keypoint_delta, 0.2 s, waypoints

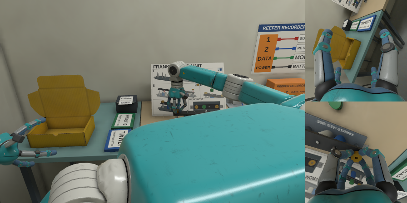R 109 451 930, 1 100 0, -92 0 39, 21, tips 0 -17 122, 17 0 122, 0 18 123, -17 0 122. L -366 349 517, 38 37 85, 87 19 -46, 126, tips 0 73 123, 73 0 123, 0 -73 123, -73 0 123. Base. Camera 532, -1 40 92, 100 3 0

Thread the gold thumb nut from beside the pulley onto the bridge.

R501500501502501494496501503t500498500i502500500m500502500r498500500 L500500500 B500500500
